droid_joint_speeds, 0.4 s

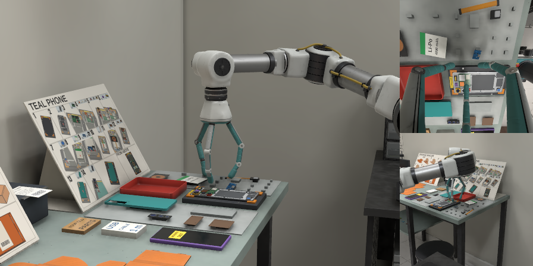R joints 121 46 -103 91 -77 91 75, 598 -192 49, -1 0 -100, -86 52 1, 68, tips 0 -40 200, 35 20 200, -36 21 200. Torso joints 186. Base. Camera 153 1343 476, 30 -93 -19, -95 -30 0

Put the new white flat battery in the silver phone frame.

[-0.06, -0.05, 0.01, -0.36, -0.03, 0.04, -0.62, 0.62, 0.000, -0.007, 0.002, 0.010, 0.006, 0.002, -0.008, 0.005, 0.002, 0.001, 0.000, 0.000, 0.000]
